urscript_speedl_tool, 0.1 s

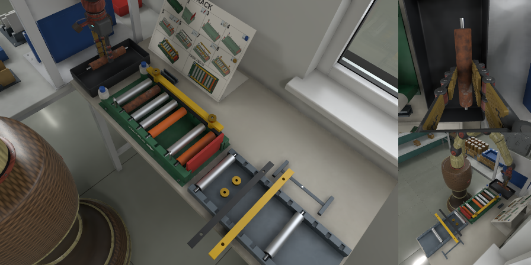R -321 827 896, -1 100 -1, -70 0 71, 29. Camera 1694, 5 84 55, 100 -6 0

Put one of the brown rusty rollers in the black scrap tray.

speedl(in_tool([-0.012, 0.001, 0.087, 0.00, 0.00, 0.00]), a=5)
rq_move(220)
